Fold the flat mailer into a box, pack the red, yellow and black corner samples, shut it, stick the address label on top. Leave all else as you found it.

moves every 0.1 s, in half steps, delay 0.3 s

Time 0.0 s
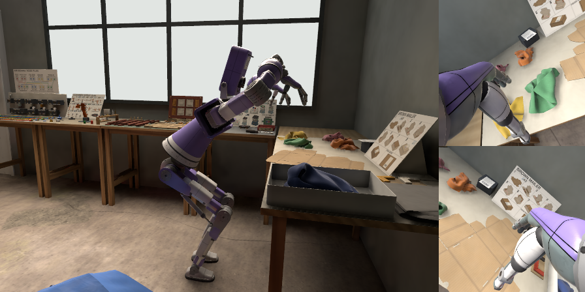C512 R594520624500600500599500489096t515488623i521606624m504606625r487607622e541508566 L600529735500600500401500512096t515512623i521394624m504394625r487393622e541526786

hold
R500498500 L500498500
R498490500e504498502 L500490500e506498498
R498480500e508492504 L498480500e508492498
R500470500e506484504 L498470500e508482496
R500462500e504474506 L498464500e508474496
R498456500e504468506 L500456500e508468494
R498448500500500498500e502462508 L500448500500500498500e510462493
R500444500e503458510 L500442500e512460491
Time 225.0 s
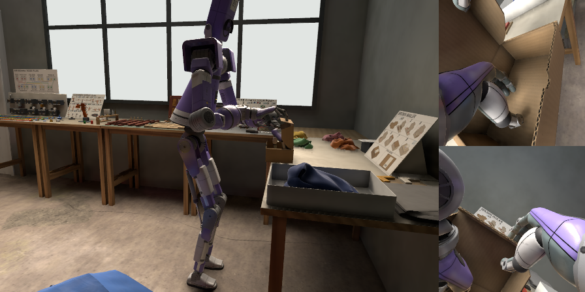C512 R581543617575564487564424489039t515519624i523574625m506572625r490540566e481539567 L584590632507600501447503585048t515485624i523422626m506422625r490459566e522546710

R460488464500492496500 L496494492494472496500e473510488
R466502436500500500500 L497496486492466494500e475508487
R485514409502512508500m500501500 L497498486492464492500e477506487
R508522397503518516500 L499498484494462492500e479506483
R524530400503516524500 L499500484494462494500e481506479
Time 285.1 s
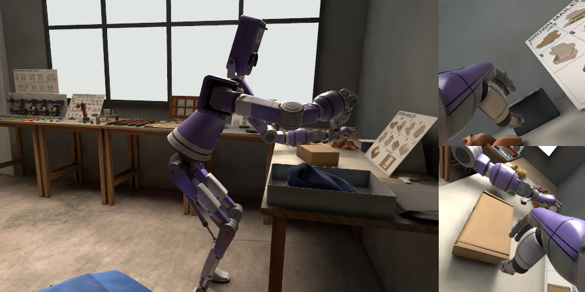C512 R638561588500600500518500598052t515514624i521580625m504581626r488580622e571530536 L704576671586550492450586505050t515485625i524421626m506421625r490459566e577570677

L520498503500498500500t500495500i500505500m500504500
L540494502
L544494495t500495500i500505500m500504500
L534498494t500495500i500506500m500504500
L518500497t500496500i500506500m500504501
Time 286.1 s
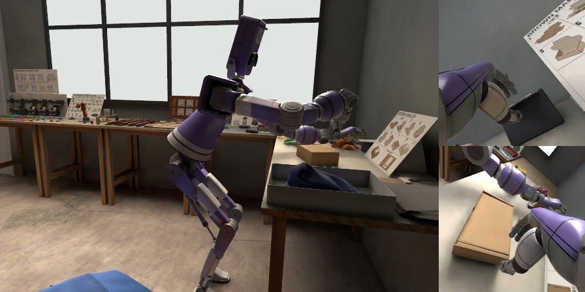C512 R638561588500600500518500598052t515514624i521580625m504581626r488580622e571530536 L713575671586550493450587504031t515476625i524433626m506429626r490459566e587560671

Lt500495500i500506500m500506500
Lt500495500i500506500m500506500
Lt500495500i500506500m500506500
Lt500494500i500507500m500506500
Lt500494499m500506499
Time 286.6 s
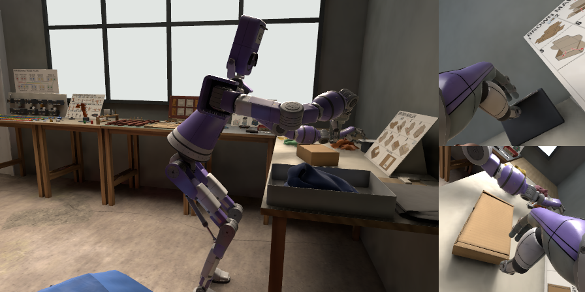C512 R638561588500600500518500598052t515514624i521580625m504581626r488580622e571530536 L713575671586550493450586504013t515469625i524442626m506439626r490459566e587560671

Lt500494499i499503499m500506499
Lt500494500i499502499
Lt500495498i499506498m500501499
L502504500500500500500t501490496i499507498m499502498r500500498
Lt501486495i498508497m499504497r500500497
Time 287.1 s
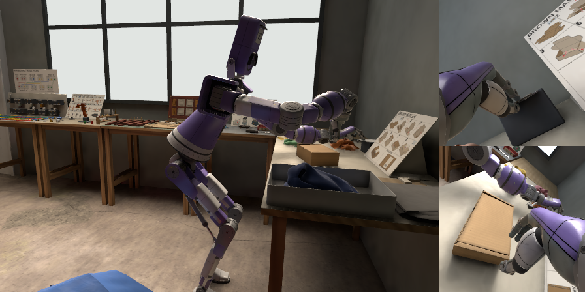C512 R638561588500600500518500598052t515514624i521580625m504581626r488580622e571530536 L713575671586550493450587504001t515464625i524448626m507447626r490459566e587560671

Lt501487496r500500497
Rt500503500i500497500m500496499r500497500 L500502500t501489496i497509497m500504498r500500497
Rt500508500i500492500m500491499r500492500 L498490500r500500497
Rt500502500i500499500m500499500r500494500 L492472502t501491497r500500497
Rt500507499i500497500m500499500r500495500 L484454503r500499497
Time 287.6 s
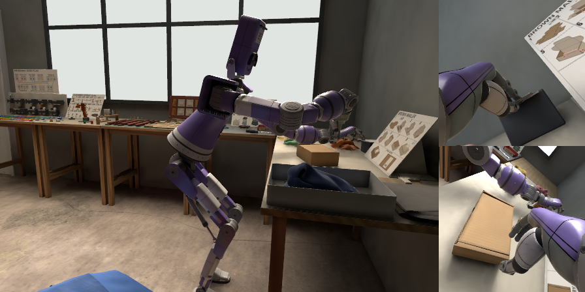C512 R638561588500600500518500598052t515514624i521580625m504580626r488580622e571530536 L713575671587550493451587504000t515461624i525448626m506447625r490459563e587560671

Rt500503500i500496500m500496500r500497500 L476442501500500498500
Rt500504500m500495500r500496500 L466434500500500492500i498506498r500499498
Rt500503500i500495500m500495500 L454432501499500486500
Rt500504500m500499500 L430446498499498486500t502490497r500499498
Rt500511498i500494499m500497499 L406468496499496490500e423544561
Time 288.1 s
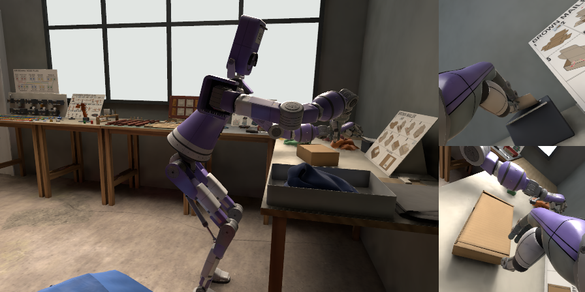C512 R638561588500600500518500598037t515522624i521573625m504573625r488572622e571530536 L709565671587549493451587504000t515461624i524451625m506448624r490458558e581565682

Rt500501500i500499500m500499500 L389484488502494494500e413546559
Ri500501500 L387488485502494494500e414540545
L387492481500494496500e414538531
L391494478500494496500e417532521
Rt500499500 L388496474500494496500e419532513
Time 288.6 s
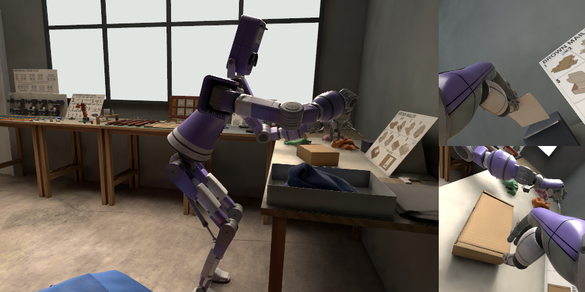C512 R638561588500600500518500598026t515528624i521568625m504569625r488570622e571530536 L687555670591542496458591502000t515460624i524451625m506448624r490457556e562575696

L390494472500494498500
L390496468500494498500
L392496464500492498500
L395498460e422526472
L395498452500494498500e422524468
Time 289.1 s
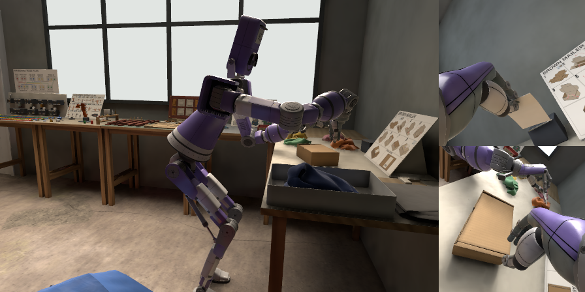C512 R638561588500600500518500598030t515525624i521569625m504570625r488570622e571530536 L659553664592540500460592500000t515460624i524451625m506448624r490457556e542583699

L403500448502494498500
L408500437502492498500
L425500422502492498500i499505498m499505498
L447500409502494496500e476518425
L470504396e521512447
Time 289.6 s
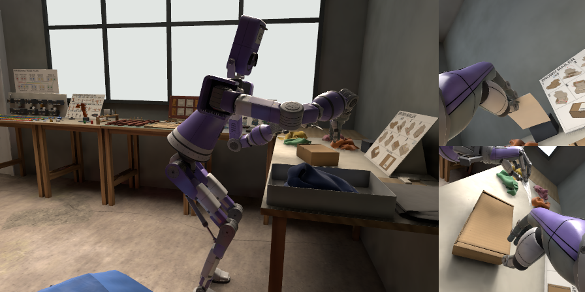C512 R638561588500600500518500598030t515525624i521569625m504570625r488570622e571530536 L632553652592539505461592498000t515460624i524451625m506448624r490457556e522589690

L490506390500500496500e560508462
L503506386500500496500e584504461
L508506389502500494500e590498461
L506504432i499503499e559496475
L504502472
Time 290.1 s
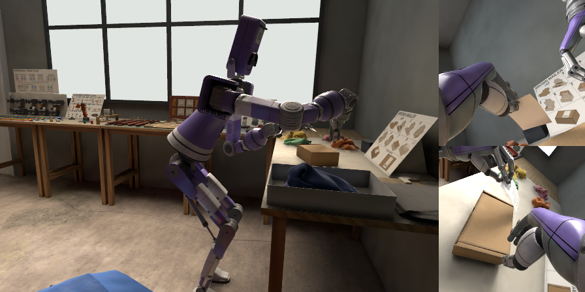C512 R638561588500600500518500598030t515525624i521569625m504570625r488570622e571530536 L622553627593536508464593496000t515461624i524452625m506448625r490457556e529592675

hold
hold
L496520500e503498518
L494538500e499498524
L496542500
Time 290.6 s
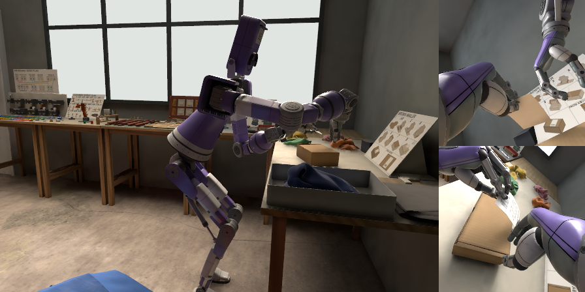C512 R638561588500600500518500598030t515525624i521569625m504570625r488570622e571530536 L623554615594534508466594497000t515461624i524451625m506448625r490457556e536592671

R500500506 L498536500
R498500534500496500500 L492530498500500502500
R496502568498494500500 L486526499
R495504588498492500500e521494547 L484520501498500504500
R497506590498492500500e521492553 L484518501498500506500
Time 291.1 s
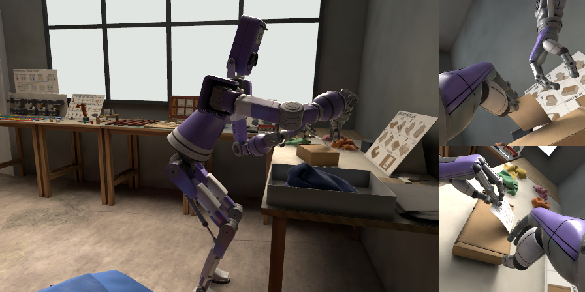C512 R638561589500600500517500598030t515525624i521569625m504570625r488570622e572530538 L622562615594534508466594497000t515461624i524451625m506448625r490457556e535592675

R497514586498494500500e519498555 L484516499499502510500
R497522580498494500500e513506553 L486514497499502514500
R495540556e508516538 L490508499
R498552526
R500552506
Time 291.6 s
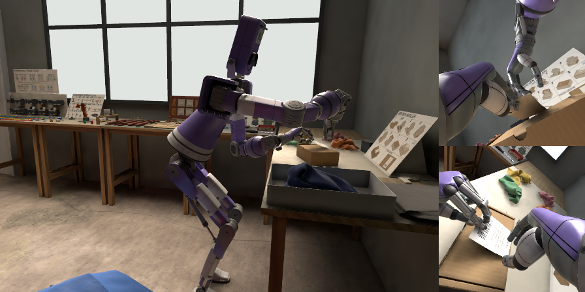C512 R637563611499600498511502599030t515525624i521569625m504570625r488570622e577529551 L618567615592539507461592496000t515461624i524451625m506448625r490457556e530592676

R502536502
R500526500
R500522500
R500518498
L500500498
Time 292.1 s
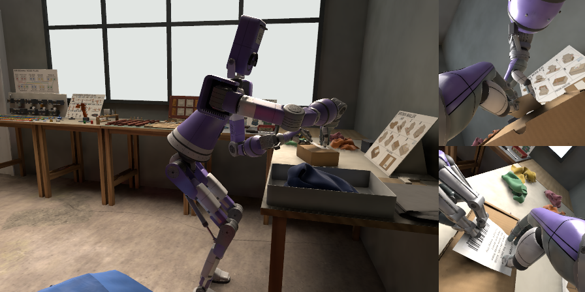C512 R637574616499600498510502599029t515525624i521569625m504569625r488570622e576534554 L617568614590542507458591496000t515461624i524451625m506448625r490457556e530592675

Ri500502501
Rm500503502
Ri500503501
Rm499504502
Ri500504501 Lt501492497i499504498m500502498
